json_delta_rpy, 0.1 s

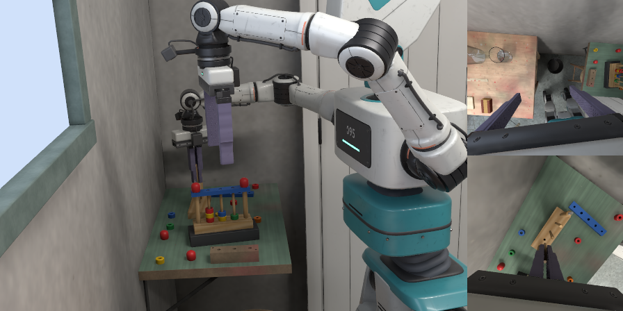R 434 -589 118, -1 0 -100, -98 -19 1, 7. L 474 121 415, 0 0 -100, 0 -100 0, 128. Base. Camera 674 1291 750, -18 -94 -28, -98 21 -6

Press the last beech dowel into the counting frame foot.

{"right": {"position": {"x": 0.4, "y": -0.2, "z": -7.7}, "grip": 0.00}}
